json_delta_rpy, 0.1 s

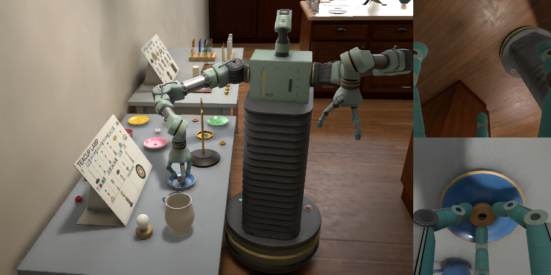R 495 -369 769, 0 0 -100, 0 100 0, 31, tips 0 -23 146, 20 12 146, -21 12 146. L 503 258 1071, 0 0 -100, 0 -100 0, 142, tips 0 82 147, 71 -41 147, -71 -41 147. Base. Camera 1844 98 1704, -86 -22 -47, -24 97 -3

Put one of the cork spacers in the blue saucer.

{"right": {"position": {"x": 0.0, "y": 0.3, "z": -1.0}, "grip": 0.11}}
